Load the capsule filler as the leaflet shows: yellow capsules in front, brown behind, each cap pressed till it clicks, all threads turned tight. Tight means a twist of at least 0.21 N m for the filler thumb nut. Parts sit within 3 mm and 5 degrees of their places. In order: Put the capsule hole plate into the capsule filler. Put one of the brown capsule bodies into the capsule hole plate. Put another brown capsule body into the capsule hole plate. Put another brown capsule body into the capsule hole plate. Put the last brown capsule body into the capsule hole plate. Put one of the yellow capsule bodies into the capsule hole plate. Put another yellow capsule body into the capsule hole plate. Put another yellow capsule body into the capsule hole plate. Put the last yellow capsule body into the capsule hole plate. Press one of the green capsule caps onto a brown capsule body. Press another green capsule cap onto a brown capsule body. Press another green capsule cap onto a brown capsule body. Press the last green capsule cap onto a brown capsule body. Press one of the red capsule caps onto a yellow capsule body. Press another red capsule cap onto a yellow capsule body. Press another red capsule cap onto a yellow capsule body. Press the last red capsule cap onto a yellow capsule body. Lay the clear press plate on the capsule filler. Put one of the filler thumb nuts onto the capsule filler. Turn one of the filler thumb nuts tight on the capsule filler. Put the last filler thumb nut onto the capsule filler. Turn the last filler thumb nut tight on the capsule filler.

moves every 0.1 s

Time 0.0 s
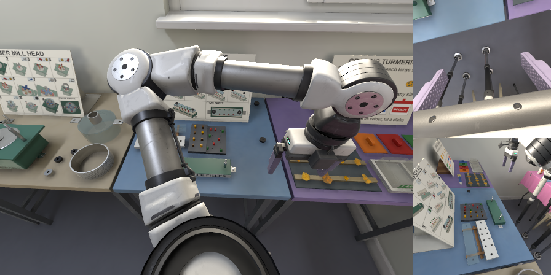C548 R554591304500600500600500496110e467542327

R500500500500500500466
R495502503
R488506507
R477511513
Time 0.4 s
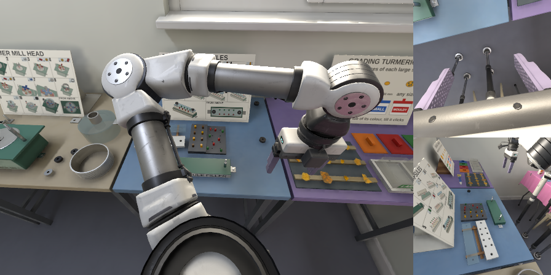C548 R550593306500600500600500496085e464544326

R467516520
R460519523
R458520525
R457521525
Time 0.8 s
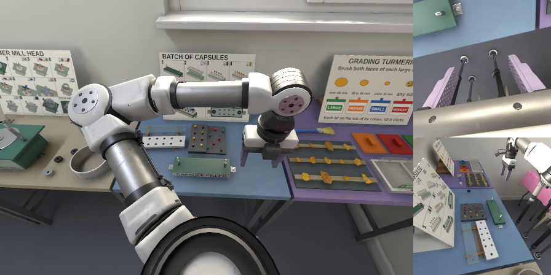C548 R533601316501600500600499496076e446555318

R457521525
R457520525e464508464
R457520526e467498461
R457520526
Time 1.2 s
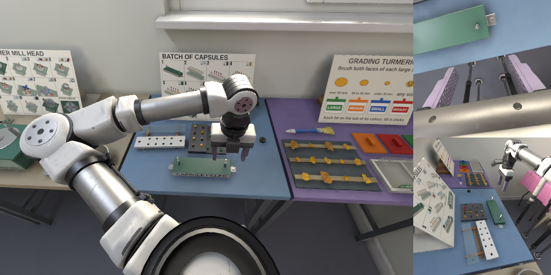C548 R514610327501600500600499496076e430561303

R457520525
R458520525500499501500
R459519524
R466516520
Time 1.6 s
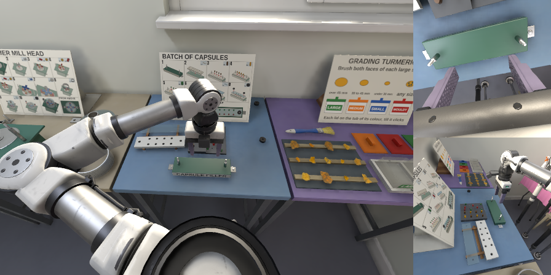C548 R496619337500600499600500497076e421568291

R476512514
R487507508
R495502503
hold
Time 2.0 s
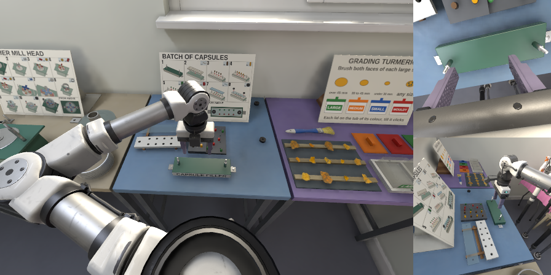C548 R491621340500600500600500496076e419570287

hold
R500499501
R498494502
R495490504500497500500
R484492511500485500500
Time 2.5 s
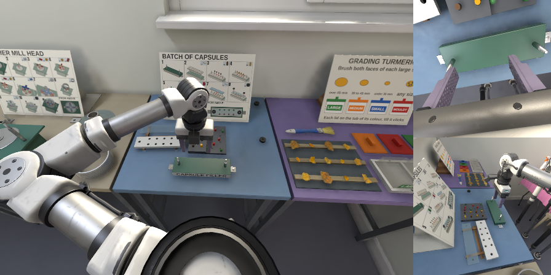C548 R490619341500600500600500498076e419569287

R472497518500473500497
R466500522500468500500
R465500523500466500500
R465500523501466500500
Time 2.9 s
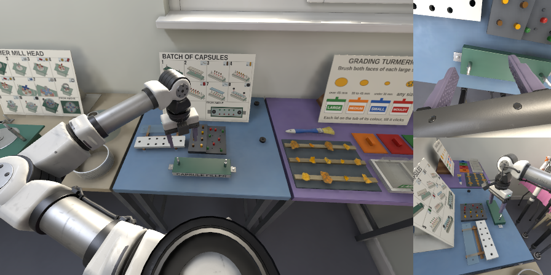C548 R477618350500600499591500542073e417568283

R466500523501466500500
R466500523500466500500
R466500523500466500500
R466501523500466500500
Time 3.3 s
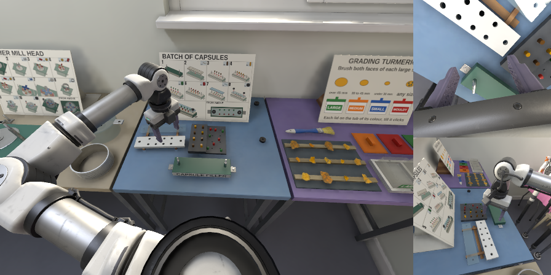C548 R462618359501600500558500581073e417567282

R467505522501466501500
R475517517501466501500
R484528511500468500500
R493529506500476500500
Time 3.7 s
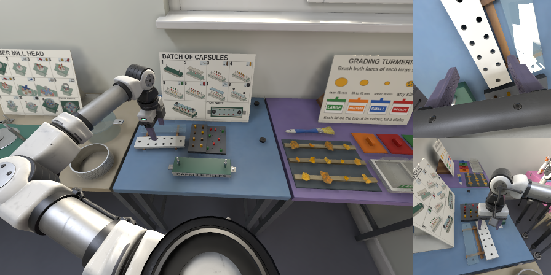C548 R451625367501600500511500599073e418569283

R498522502501484501500
R500512500e498510499
R500504499500498500500
R500500500
